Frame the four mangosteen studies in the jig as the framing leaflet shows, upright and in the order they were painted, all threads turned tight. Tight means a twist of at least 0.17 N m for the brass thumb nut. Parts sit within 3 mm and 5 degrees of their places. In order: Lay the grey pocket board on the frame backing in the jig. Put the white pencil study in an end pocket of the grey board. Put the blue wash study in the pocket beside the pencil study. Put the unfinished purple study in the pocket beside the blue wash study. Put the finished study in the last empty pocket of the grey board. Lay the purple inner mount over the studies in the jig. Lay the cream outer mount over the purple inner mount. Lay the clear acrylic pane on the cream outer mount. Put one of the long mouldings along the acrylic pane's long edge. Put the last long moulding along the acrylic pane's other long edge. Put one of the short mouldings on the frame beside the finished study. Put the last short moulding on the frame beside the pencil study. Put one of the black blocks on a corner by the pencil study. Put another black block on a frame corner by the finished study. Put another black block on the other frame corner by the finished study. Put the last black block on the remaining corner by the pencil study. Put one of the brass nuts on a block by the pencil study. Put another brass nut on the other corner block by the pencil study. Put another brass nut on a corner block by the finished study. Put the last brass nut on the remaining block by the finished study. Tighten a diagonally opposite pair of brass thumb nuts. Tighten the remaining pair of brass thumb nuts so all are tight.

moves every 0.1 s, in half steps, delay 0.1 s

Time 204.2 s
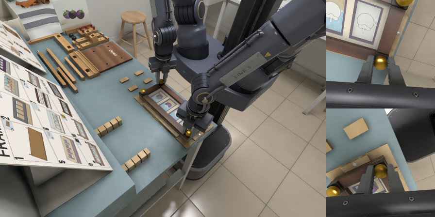C550 R511651413500600500599500515023e496522443 L538652344500600500568500426024e583529340

R502498499498612501500 L501498502499612503500
R502498499498612501500 L500498504500614500500
R502498499500612500500 L500498504500612500500e519522469
R500498500500610500500 L500498504500608500500
R499498498498610501500 L500498504500610500500
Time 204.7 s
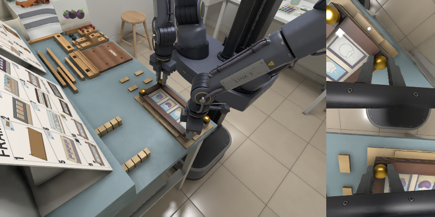C550 R512651413500600500562500422023e504519439 L538652344500600500469500405024e588533332

R500498500498610501500 L500498504500610500500
R500498500498612501500 L500498504498612501500
R500498500500612500500 L500498504498612501500
R500498500500612500500 L500498504501612502500e518524477
R500498500498610501500 L500498504501610502500
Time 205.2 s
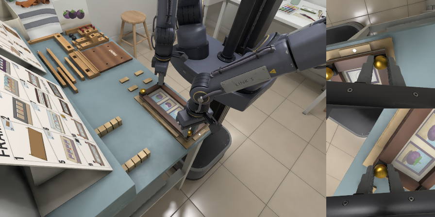C550 R511651413500600500463500407023e514517434 L538652344500600500402500478024e592538327

R500498500498612501500 L499498503500612500500
R500498500500612500500e525498484 L501498502500614500500
R501498502500610500510 L502498503500610500510
R501498502500612500500 L502498503498612501509e516524480
R501498502500602500500 L502498503501604502500
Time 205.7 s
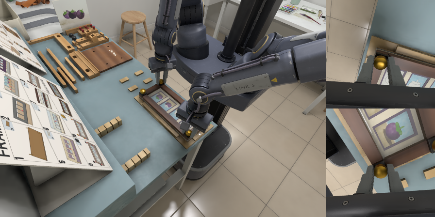C550 R511651413500600500401500487023e521517430 L538652344500600500433500574024e595544322

R501498502500562500500 L502498503500562500500
R501498502500516500500 L501498502500516500500
R501500502500456500500 L499498503500458500500
R502500503500410500500e471500511 L501500502500412500500
R500500504500392500500 L501500502500394500500
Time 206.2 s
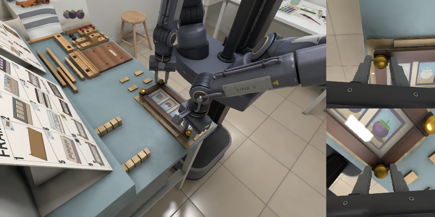C550 R511651413500600500402500480033e521517430 L538652344500600500429500570033e595544322

R499498503500390500500 L501498502500390500500
R501498502500392500500 L501498502500390500500e491482515
R501498502498390501500 L501498502502388499500
R501500502500388500500 L501498502502388499500
R501500502500388500500e461506517 L499498503500388500500
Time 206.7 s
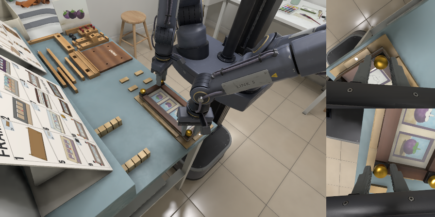C550 R511651413500600500468500405033e514517434 L538651344500600500403500474033e592538327

R501498502500390500500 L499498503500388500500
R501498502500390500500 L501498502500388500500
R501500502500388500500 L501498502500388500500
R501500502500390500500 L501498502502388499500e487486517
R501498502500392500500 L501498502502388499500
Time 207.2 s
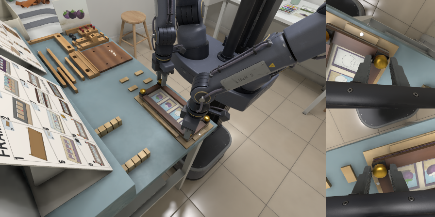C550 R511651413500600500567500426033e504519439 L538651344500600500475500403033e588533333

R501498502500392500500 L501500502500390500500
R499500503500388500500 L501498502500390500500
R501500502500390500500 L501498502500390500500
R501498502500392500500 L501498502500390500500e483488522
R501498502500390500500 L501498502500390500500
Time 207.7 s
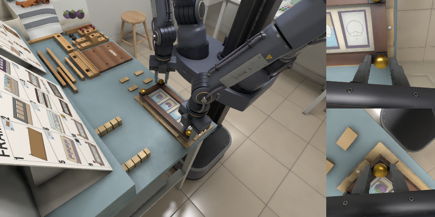C550 R511651413500600500598500520033e495523444 L538651344500600500572500430033e583528340

R501500502500390500500 L501500502501392502500
R501500502500390500500 L501500502501390502500
R501498502498388501500 L501498502502388499500
R501498502498390501500 L501498502502390499500
R503500501500390500500 L501498502500390500500
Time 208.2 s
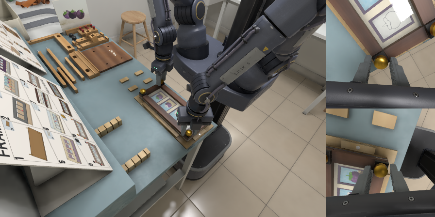C550 R511651413500600500532500595033e488526448 L538651344500600500597500526033e577525348

R502500499500388500500 L501498502500388500500e479492527
R500500500500388500500 L503500501500388500500
R501498502500388500480e474520514 L503500501500388500480
R501498502500388500500 L501498502500388500500
R501500502500396500500 L501498502500398500500
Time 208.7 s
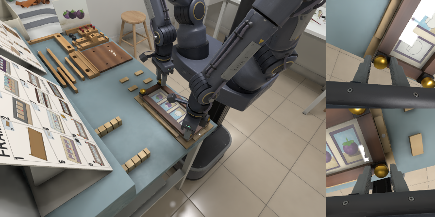C550 R511651413500600500434500575033e482531451 L538651344500600500524500597028e571522357

R503500501498436501500 L500500500500438500500
L501500502500478500500
hold
R503498501500500500500
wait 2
R503498501500548500500 L501500502500546500500
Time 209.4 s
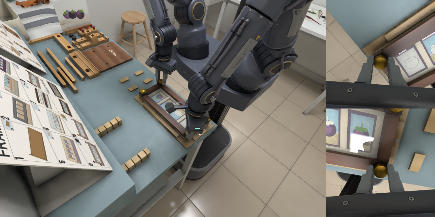C550 R511651413500600500415500553023e481532452 L538651344500600500497500600024e569522360

R503498501500594500500 L501500502500592500500
R503498501500610500500 L503500501500610500500
R503498501500610500500 L503500501500612500500
R503498501500612500500 L501500502500614500500
R503498501500614500500 L501500502500614500500
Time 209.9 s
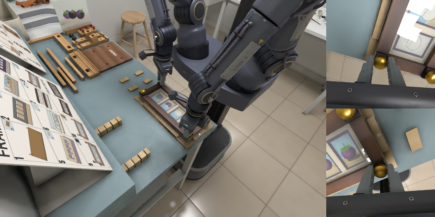C550 R511651413500600500484500599023e486528449 L538651344500600500573500568024e574524352

R502498499500614500500 L501498502501612502500
R502498499499612498500e518490491 L500498500501610502500
R502498499500610500500 L500498500498610501500
R502498499500610500500 L500498500498610501500e524516466
R502498499500612500500 L501498502501610502500
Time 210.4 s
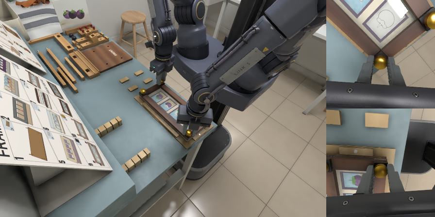C550 R511651413500600500579500562023e492524445 L538651344500600500595499469024e581527343

R502498499500610500500 L501498502501608502500
R502498499498612501500 L501498502500612500500
R502498499498612501500 L499498503498612501500
R502500499500612500500 L499498503498612501500
R500500500500612500500 L499498503500612500500
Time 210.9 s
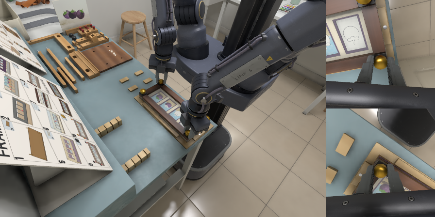C550 R511651413500600500593500463023e501520441 L538651344500600500522500402024e586531336

R500498500498610501500e527490483 L500498504500610500500
R500498500498612501500 L500498504501612502500e520522471
R500500500500612500500 L500498504500614500500
R500500500500612500500 L500498504500612500500
R500498500498612501500 L500498504500610500500
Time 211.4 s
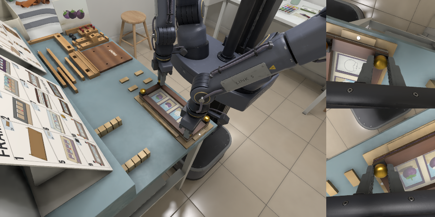C550 R511651413500600500515500401023e509518436 L538651344501600500426500433024e590536329

R500498500498610501500 L500498504501610502500
R500500500500610500500 L500498504501610502500e518524477
R500500500500612500500 L500498504501612502500
R501498502500610500500 L500498504498610501500
R501498502500610500510 L502498503498610501510
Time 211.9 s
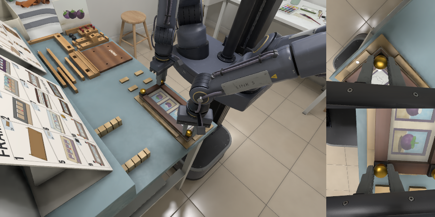C550 R511651413500600500421500438023e518517432 L538652344500600500405500530024e594542324

R501500502500608500500 L502498503501610502500e516524480
R501500502500602500500 L502498503500604500500
R501498502500564500500 L501500502500564500500
R501498502500514500500 L499500503500516500500
R501500502500456500500 L501498502500458500500
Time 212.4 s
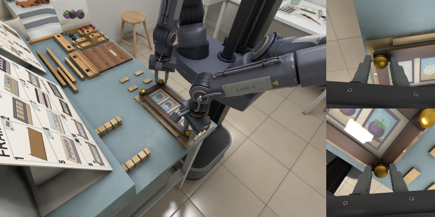C550 R511651413500600500401500513033e523517429 L538652344500600500456500590034e596546321

R501500502500412500500 L501498502500412500500
R502500503500392500500 L499498503500390500500e491484513
R500498504500390500500 L499498503500390500500
R501498502500388500500 L501498502500388500500
R501498502498390501500 L501498502501390502500
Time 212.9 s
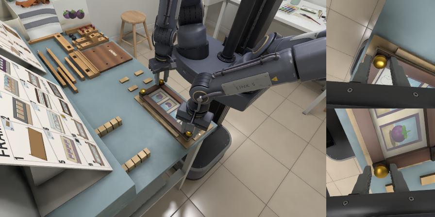C550 R511651413500600500425500434033e517517432 L538651344500600500403500525034e593540325

R501500502498390501500 L501498502502388499500
R501500502500388500500 L501500502502388499500
R498500501500388500500 L501500502500388500500e485484517
R499498503500390500500 L501498502500388500500
R501498502500390500500 L501498502500388500500
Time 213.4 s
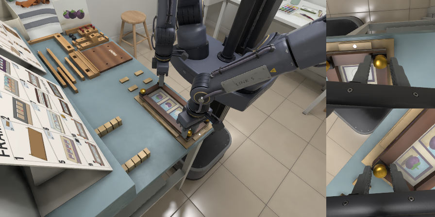C550 R511651413500600500521500402033e508518436 L538652344500600500430500429034e589535330

R501500502500392500500e461510520 L501498502502390499500
R501500502500390500500 L501498502502388499500
R501498502500388500500 L501498502500388500500
R501498502500390500500 L501498502500390500500
R501500502500390500500 L501498502500390500500e485488521
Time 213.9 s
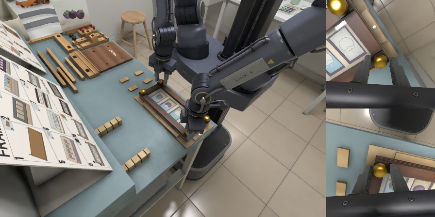C550 R511651413500600500595500469033e499521442 L538651344500600500526500404034e584530337

R501500502500390500500 L501498502500388500500
R501498502498390501500 L501500502502388499500
R501498502498388501500 L501500502501388502500
R503500501500390500500 L501498502500392500500
R503500501500388500500 L501498502500388500500
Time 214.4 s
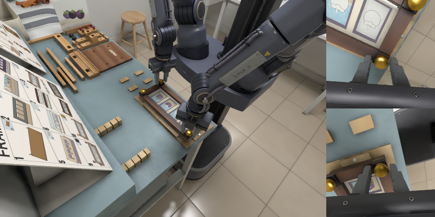C550 R511651413500600500575500566033e491525446 L538651344500600500597500475034e579526345

R501498502500390500500 L501500502500388500500
R501498502500390500500 L503498501502390499500
R501500502498388501500 L501498502500390500500e481492526
R501500502498388501500 L501500502500390500500
R501500502501388502480 L501500502500388500479
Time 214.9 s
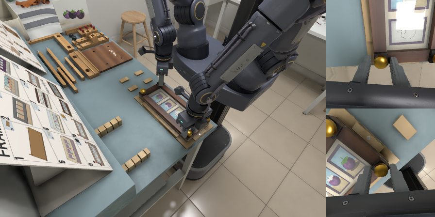C550 R511651413500600500481500598033e485529450 L538651344500600500570500571034e574523353

R502498499500388500500 L500498500500388500500
R502498499500396500500 L501498502500396500500
R501500502500434500500 L503498501500436500500
L503500501500480500500
hold
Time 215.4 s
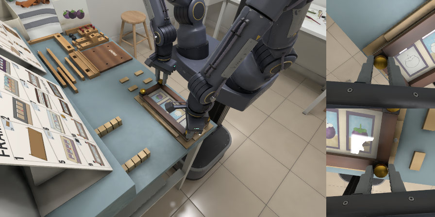C550 R511651413500600500415500553024e481532451 L538651344500600500497500600024e569522360

hold
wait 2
R503498501500546500500 L503500501500546500500
R503498501500592500500e510492494 L503500501500594500500
R503498501500610500500 L503500501500610500500
R503498501500612500500 L503500501500612500500
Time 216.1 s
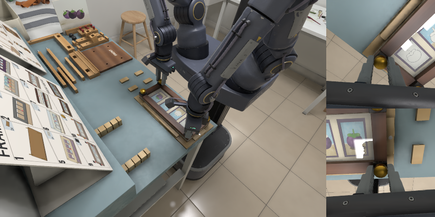C550 R511651413500600500446500584024e483530450 L538651344500600500540500592024e572523355

R503498501500612500500 L503500501499612503500
R503498501500610500500 L503500501499608503500
R503498501500610500500 L500498500500608500500
R502498499500612500500 L500498500500612500500
R502498499500610500500 L500498500498610501500
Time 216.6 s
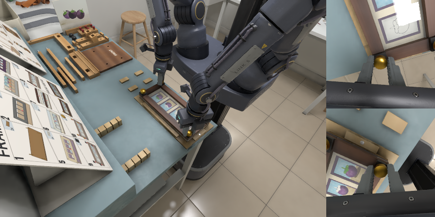C550 R511651413500600500547500588024e490525447 L538651344500600500599500511023e578525346

R502498499500610500500 L500498500498610501500e524516466
R502498499500610500500 L500498500498610501500
R502498499500612500500e524490485 L501498502500612500500
R502498499500610500500 L501498502500610500500
R502498499500610500500 L501498502500610500500
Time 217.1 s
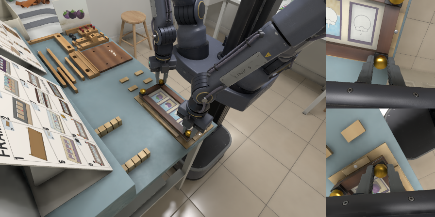C550 R511651413500600500600500504024e497522443 L538651344500600500559500419023e584529338

R502500499500612500500 L499498503501610502500
R502500499498612501500 L499498503501610502500
R500500500498612501500 L499498503498612501500
R500500500500612500500 L500498504498612501500
R500500500500612500500 L500498504500612500500e520524471
